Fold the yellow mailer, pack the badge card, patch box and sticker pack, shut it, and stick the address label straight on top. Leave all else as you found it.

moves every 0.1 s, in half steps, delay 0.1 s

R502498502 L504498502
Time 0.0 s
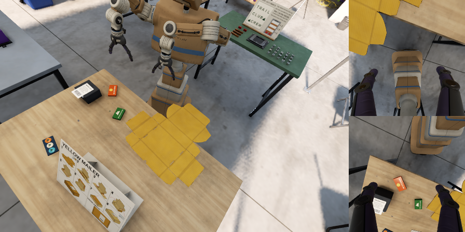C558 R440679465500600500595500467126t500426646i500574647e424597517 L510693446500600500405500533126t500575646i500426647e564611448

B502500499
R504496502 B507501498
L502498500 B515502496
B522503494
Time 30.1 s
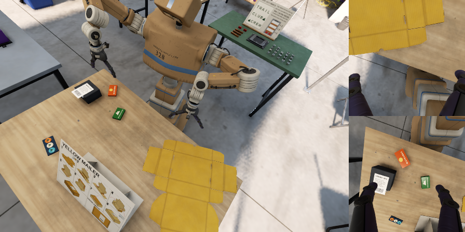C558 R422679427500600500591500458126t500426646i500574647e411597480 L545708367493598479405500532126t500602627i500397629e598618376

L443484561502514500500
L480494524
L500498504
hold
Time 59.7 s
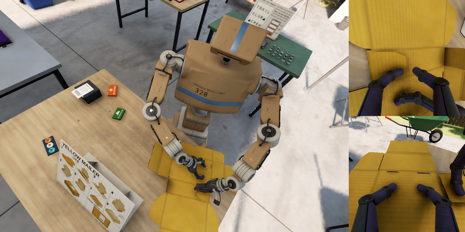C558 R578738302574565485479500402044t500470646i500530646e497672356 L569734276453588498413455519019t500521646i500485645e631652323

Rt500502500 L562422523506504500500i500495502
L582440537512506498500
L591464549516508496500i500499500
R498522504i500514503 L591482557514508494500
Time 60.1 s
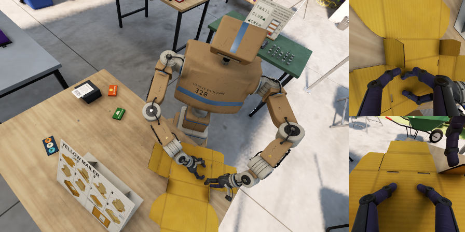C558 R578738302574565485480500402044t500470646i500530646e497672356 L582721282454589503413455519025t500521646i500479647e648641320

Rt500501500 L585500569510504494500
L579514579504502492500
L575520585502502492500
L573522587500502492500
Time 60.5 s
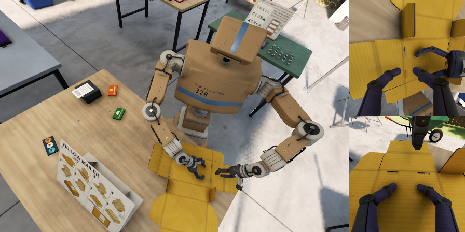C558 R578738302574566485479500402044t500470646i500530647e497672356 L599723296459591508411458519024t500521646i500480647e667637322

L571522583500500492500
L567526583500500490500
L553542581498502484500
L537556572498502480500
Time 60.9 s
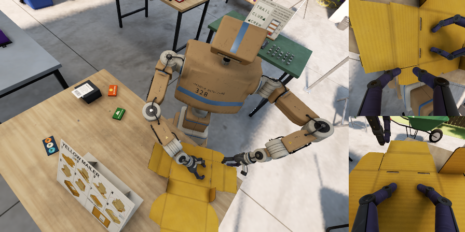C558 R578738302574566484479500402044t500470646i500530647e497672356 L613728313465593507409464519024t500521646i500480647e682638327

Rt500500499i500515502 L516546542498500486500
Rt500499500 L502528518
L494510504500500498500
L494502504
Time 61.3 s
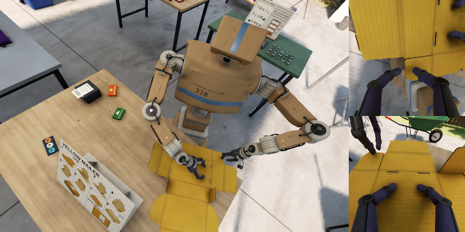C558 R579738302574566484479500402044t500469646i500530646e497672356 L616737321472596506406472520024t500521646i500480647e682642327

L494498502
hold
L500498500
hold
L502500500500500502500
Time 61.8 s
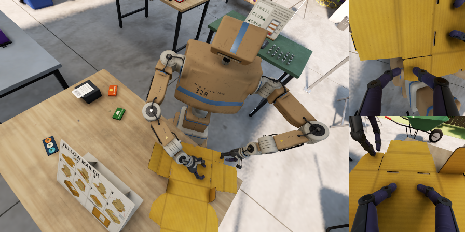C558 R579738302574566484479500402044t500469646i500530646e497672356 L615737321473596506406472520024t500521646i500480647e681643326

L508502500504500516500
R496520504502500504500 L514504500508500530500
Rt500499501i500516503 L514510498508498536500
L508514498508498536500
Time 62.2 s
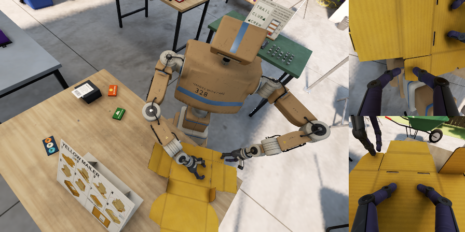C558 R579738302574566484479500402044t500469646i500530646e497672356 L616738321463593508409462519024t500521646i500480647e688645330

L492510502506500530500
L478504506504500520500
L474498508500500510500
Ri500516502 L476492508500500502500
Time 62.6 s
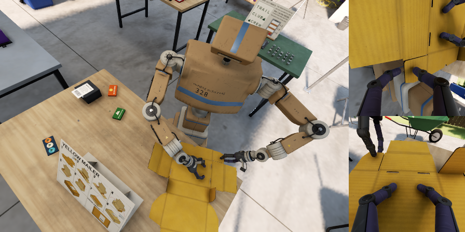C558 R578738302574566484479500402044t500470646i500530647e497672356 L615740321445583512419444517024t500521646i500480647e695652335

Rt500498501 L482480506498500494500
L488466502496500486500
L492458502496500482500i500501500
L490456502496500482500
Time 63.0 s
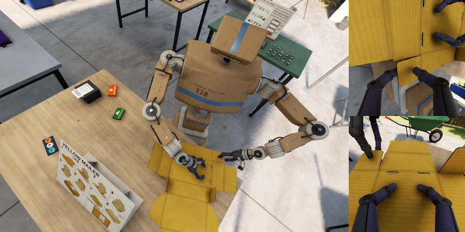C558 R578738302574566484479500402044t500470646i500530647e497672356 L611736322448585511417447518025t500521646i500479647e692650333

L482456506498500488500i500502499
L470456508e470464484
Rt500497501 L460458510e466468484
L450460511i500502499e460476482
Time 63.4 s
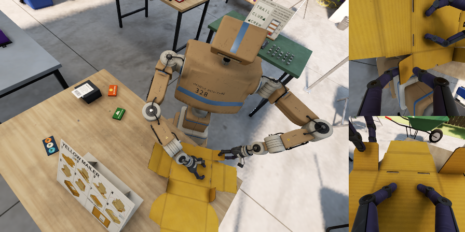C558 R578738302574566484479500402044t500470646i500530647e497672356 L607728323455589509413454518025t500521646i500479647e687642329

L438468515
L430480517
Rt500497500i500517502 L428498517i500502500
L430516515500500500500
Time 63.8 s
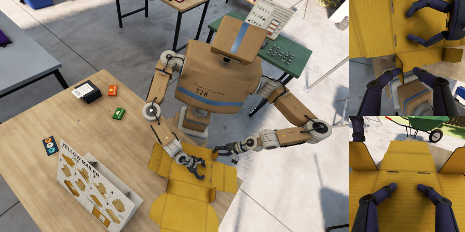C558 R578738302574566485479500402044t500470646i500530647e497672356 L595722325455589509413454518025t500521646i500479646e677639325

L438534513i500503500
Rt500497501 L450546511
L466552510
L482550506
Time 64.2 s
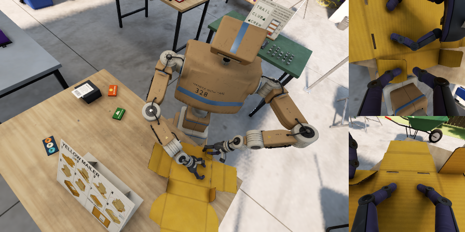C558 R578738302574566484479500402044t500469646i500530647e497672356 L582728328456589510413455518023t500521646i500481647e664644321

L494534502
Rt500496501 L502510500i500499500
L512468490i500495502
L526430476i500492503
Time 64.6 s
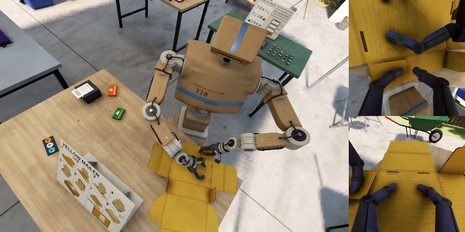C558 R578738302574566484479500402044t500470646i500530647e497672356 L580735329456589509413455518017t500521646i500487644e661649321

L544424454i500494502
Ri500518502 L559440437i500497501e552450515
L567464427
L573482427500500498500i500501500
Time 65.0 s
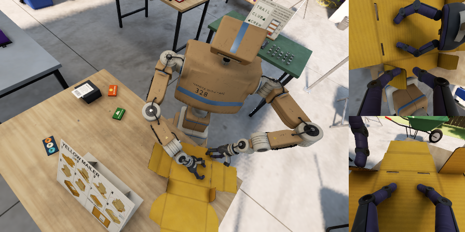C558 R578738302574566484479500402044t500469646i500530647e497672356 L588722320455589509413454518025t500521646i500479647e670639323

L583502433498500494500
L589514441498500492500
Rt500495501 L591520445498500492500
L591522447498500492500
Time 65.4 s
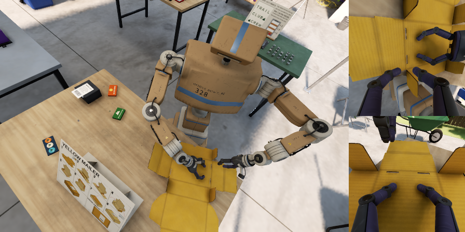C558 R578738302574566484479500402044t500469646i500530647e497672356 L605722305458590509412457519024t500521646i500480647e679637326

L593524445498500492500
L589526449498500490500
L570544459496500484500
L546558470494500478500
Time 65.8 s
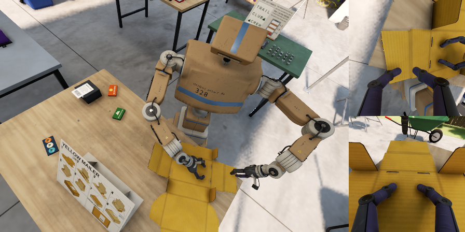C558 R578738302574566484479500402044t500469646i500530647e497672356 L624727294463592508410462519024t500521646i500480647e683638327

L522550484496500482500
L502526496
L494512504
L492506504
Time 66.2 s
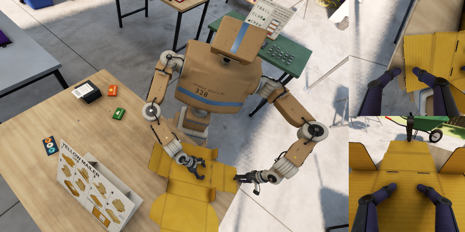C558 R578738302574566484479500402045t500469646i500530647e497672356 L630737290473596507406472520024t500521646i500480647e678642325

Rt500495501 L492504504i500499500
Ri500519501
Li500497501
hold
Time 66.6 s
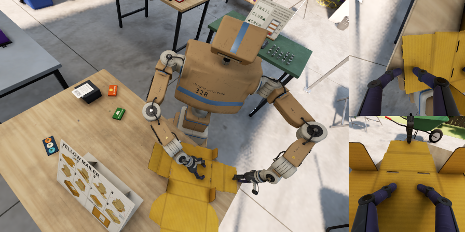C558 R579738302574566484479500402045t500469646i500531646e497672356 L629737290473596506406472520022t500521646i500482646e677642325

Ri500518502 L494502502
Ri500517502 L482502506i500496502
Rt500497501i500509502 L470500508500500502500
Rt500504500i500495500 L476496506502500512500i500496502
Rt500509498i500487497 L490488504504500524500i500497502
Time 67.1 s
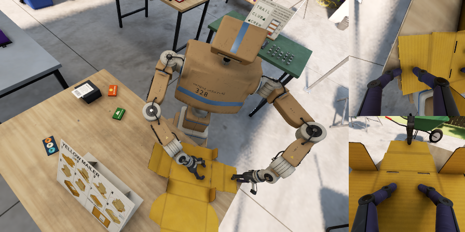C558 R579738302574566485480500402046t500469646i500532646e497672356 L627737290473596506406472520024t500521646i500480646e676642324

Rt500511498i500485497 L496472502506500530500
Rt500510498i500486497 L492454504506500528500i500503500
R496520504t500508499 L480440506i500505499
Rt500504500i500499501 L466440510500502502500i500508499
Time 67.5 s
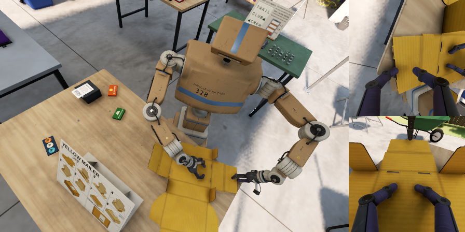C558 R579738302574566486480501402033t500472645i500522644e498672356 L625732291457590509412456518031t500521646i500472649e683642327

Rt500502501i500504502 L452448511498502494500i500512498
Rt500501501i500506502 L450456513498500492500i500516497
Rt500500501i500508502 L474458508i500520496
Ri500509502 L506468502i500522495
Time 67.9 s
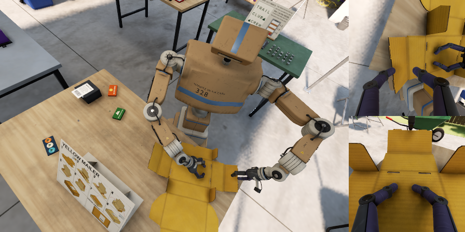C558 R579738302574566486480502402030t500472645i500518644e498672356 L619721292460591508411459519037t500521646i500467649e680636327

Rt500499500 L546496492i500509497
Ri500508502 L566528489i500498500
Rt500499501 L558558491i500494502e510526504
Ri500509502 L538572494
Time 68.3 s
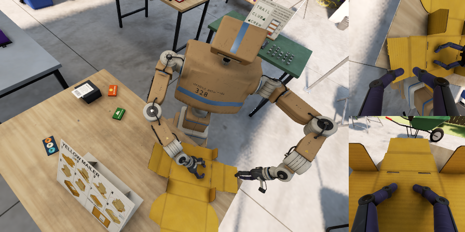C558 R579738302574566486479502402033t500471645i500520644e498672356 L626720291460591508411459519018t500521646i500486645e684636328

L520568496500500504500i500497501
L512558498502500510500
Rt500499501 L502536502
L488514504
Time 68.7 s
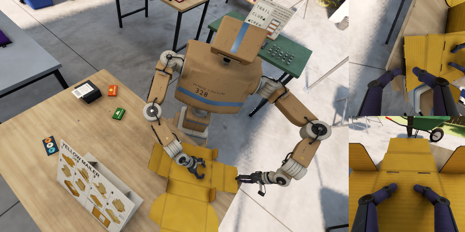C558 R579738302574566486479502402035t500471645i500523644e498672356 L631735289457590509412456518023t500521646i500481647e684644328

L472500508
L464494510
L470478508
L480460506i500499500
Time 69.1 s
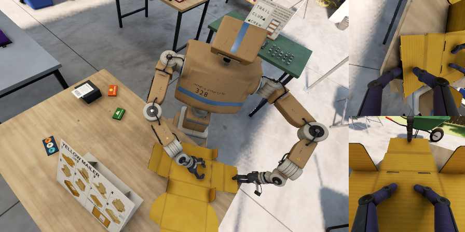C558 R579738302574566486480502402036t500471645i500523644e498672356 L627736290456589509413455518023t500521646i500481647e683645327

L478450506
L468448508
L458436512
L452424511
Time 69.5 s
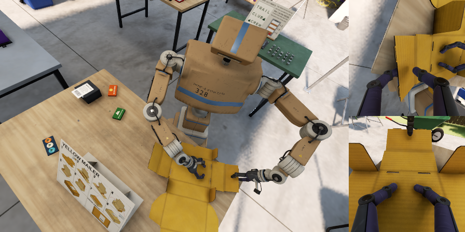C558 R579738302574566486480502402036t500471645i500523644e498672356 L622728291456589509413455518025t500521646i500479647e683640327

L450428511i500503499
L452444511
L454456512i500504499
L452458511i500504499
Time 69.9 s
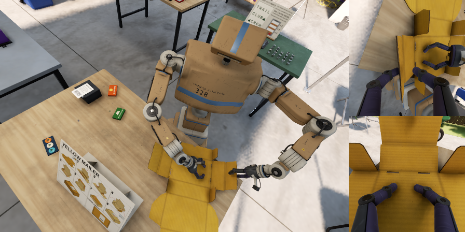C558 R579738302574566486480502402036t500471645i500523644e498672356 L612714293456589509413455518026t500521646i500478647e680634327

L448464513
L446472513i500504499
L444478513
L446480513
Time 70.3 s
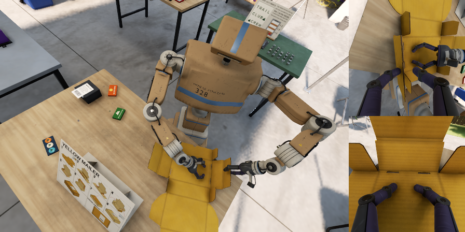C558 R579738302574566486480502402036t500471645i500523644e498672356 L602707296456589509413455518024t500521646i500480646e674630325

L466488510
L486494504
Li500502500
hold
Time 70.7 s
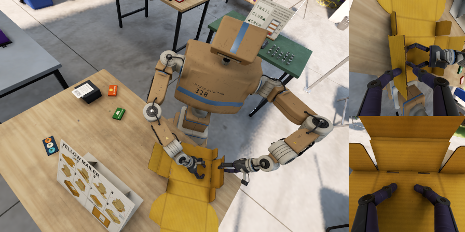C558 R579738302574566486480502402036t500471645i500523644e498672356 L595705297456589509413455518023t500521646i500481646e669629324

L508498500
L546498492
L588500483i500501500
L610500479
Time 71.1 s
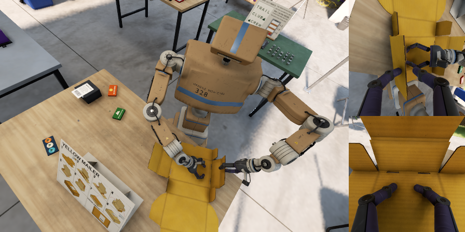C558 R579738302574566486480502402036t500471645i500523644e498672356 L598705296456589509413455518023t500521646i500481646e672629325

L608502487
L564510529498500494500i500499500e548492525
L515518576498500488500
R494520504 L489524604498500484500
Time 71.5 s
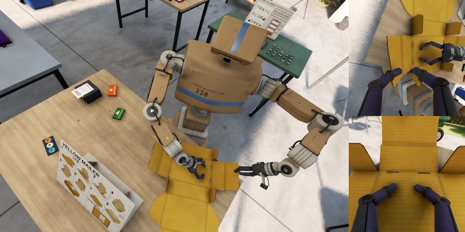C558 R579738302574566486480502402036t500471645i500523644e498672356 L618706295456589509412455518022t500521646i500482647e684629330

L485524610498500484500
L485524608496500484500
L487524604498500484500
R496522504 L479526602498502482500
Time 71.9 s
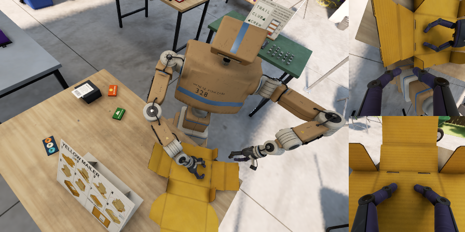C558 R579738302574566486479502402036t500471645i500523644e498672356 L615711317466594506408466519024t500521646i500480647e687629332

L465526594498502478500
L437526563496500474500e356480456
L418528533494500474500
L436532505496500482500
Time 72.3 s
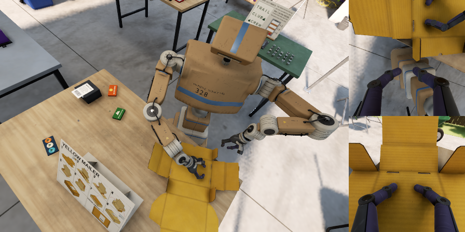C558 R579738302574566486479502402036t500471645i500523644e498672356 L608717335481598504404481520024t500521646i500480647e670627325

L472534486
R496524504 L494536474500500500500
L498532472
L498520482
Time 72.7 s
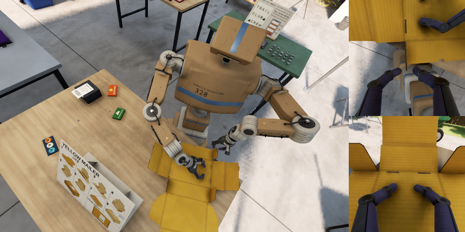C558 R579738302574565486479502402036t500471645i500523644e498672356 L600725333490599502403489520024t500521646i500480647e654630322

hold
hold
hold
Lt500494500i500505500
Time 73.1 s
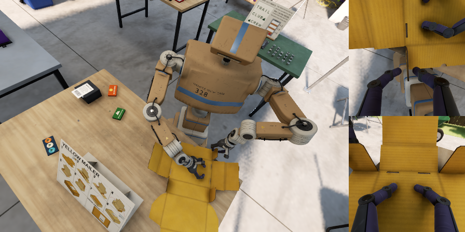C558 R579738302574565486480502402036t500471645i500523644e498672356 L600728330489599502403489520024t500521646i500480647e653632321

hold
Li500505500
Lt500494500i500505500
Lt500495500i500505500
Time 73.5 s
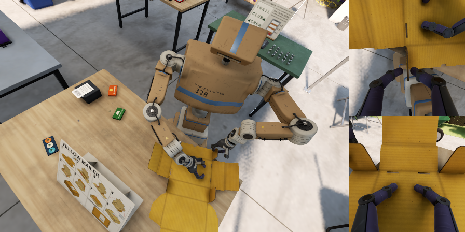C558 R579738302574565486480502402036t500471645i500523644e498672356 L600728330489599502403489520014t500515646i500485647e653632321

Lt500495500i500505500
Lt500494500i500505500
Lt500495500i500505500
Lt500495500i500505500
